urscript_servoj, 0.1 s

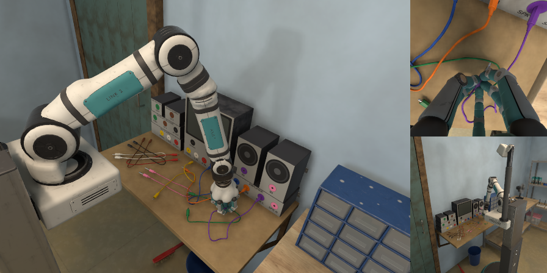R joints 27 52 111 15 6 86, 523 -227 50, 20 -7 -98, -61 -79 -6, 8, tips 0 -9 146, 17 -5 146, 7 9 146, -8 14 146, -13 -5 146. Torso joints 894. Base. Camera -96 -623 853, 63 55 -55, 69 -72 7
servoj([0.4706, 0.9000, 1.9295, 0.2601, 0.1056, 1.5034])
rq_move(242)
set_thumb([0.000, -0.009, 0.146])
set_index([0.017, -0.005, 0.146])
set_middle([0.007, 0.009, 0.146])
set_ring([-0.008, 0.014, 0.146])
set_little([-0.013, -0.005, 0.146])
set_torso([0.894])
set_base([0.000, 0.000, 0.0000])

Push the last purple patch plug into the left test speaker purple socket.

servoj([0.4577, 0.9052, 1.9259, -0.0480, 0.0998, 1.9591])
rq_move(255)
set_thumb([0.000, 0.005, 0.137])
set_index([0.000, 0.000, 0.134])
set_middle([-0.006, -0.007, 0.133])
set_ring([0.003, -0.005, 0.133])
set_little([0.006, 0.002, 0.133])
set_base([0.000, 0.000, 0.0001])
